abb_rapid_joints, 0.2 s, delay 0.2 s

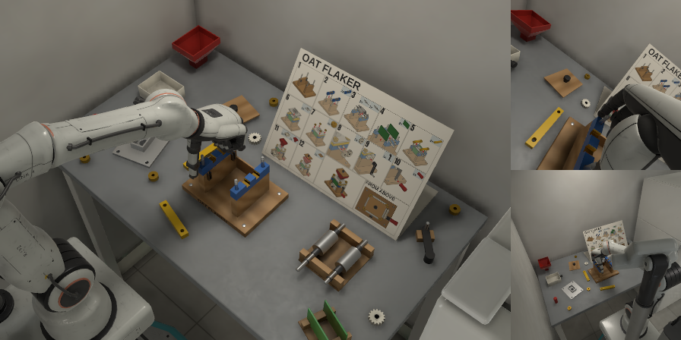R joints 2 -16 131 -5 32 -12, 525 12 965, 1 1 -100, 100 -1 1, 90, tips 21 -9 176, 22 142 178, 9 62 104, -14 58 89, -31 56 80. Torso joints 418. Base. Camera -110 -724 2101, 45 43 -78, 67 -74 -2
MoveAbsJ [2.0,-16.3,130.7,-5.4,32.4,-11.9], vmax, fine, tool0;
g_MoveTo 89.5;
Set_thumb [21.3,-9.0,176.4];
Set_index [21.5,141.7,177.7];
Set_middle [8.7,62.0,104.3];
Set_ring [-13.8,58.2,89.0];
Set_little [-31.0,56.3,80.4];
Set_torso [417.8];
Set_base [0.0,0.0,0.0];

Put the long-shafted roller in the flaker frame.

MoveAbsJ [1.9,-16.4,130.3,-5.7,33.1,-11.8], vmax, fine, tool0;
Set_thumb [21.4,-8.9,176.5];
Set_index [20.7,142.3,177.7];
Set_middle [8.7,62.0,105.2];
Set_ring [-13.8,58.2,92.0];
Set_little [-30.5,56.2,84.4];
Set_base [0.0,0.2,0.0];
